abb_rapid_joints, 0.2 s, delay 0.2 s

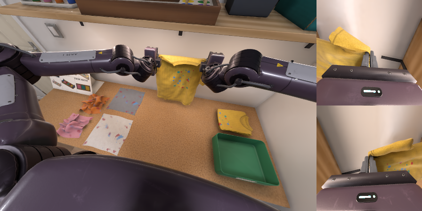R joints 107 39 -102 114 -50 -59 57, 637 -92 427, 96 2 -26, -26 0 -96, 3. L joints 103 54 -103 120 -34 -58 38, 634 164 417, 97 1 -26, 26 0 97, 2. Torso joints 790. Base. Camera 127 19 711, 57 15 -81, 26 -97 0
T_ROB_R: MoveAbsJ [106.6,38.8,-102.5,114.0,-50.1,-59.3,56.9], vmax, fine, tool0;
T_ROB_R: g_MoveTo 2.7;
T_ROB_L: MoveAbsJ [103.0,54.3,-102.9,119.6,-34.4,-58.2,38.0], vmax, fine, tool0;
T_ROB_L: g_MoveTo 2.4;
Set_torso [789.7];
Set_base [0.0,0.0,0.0];

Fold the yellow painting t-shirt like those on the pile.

T_ROB_R: MoveAbsJ [105.2,38.4,-102.4,113.6,-51.0,-59.6,57.5], vmax, fine, tool0;
T_ROB_R: g_MoveTo 2.4;
T_ROB_L: MoveAbsJ [102.1,54.4,-103.5,119.5,-33.7,-57.9,37.5], vmax, fine, tool0;
T_ROB_L: g_MoveTo 1.5;
Set_base [0.0,0.1,0.0];
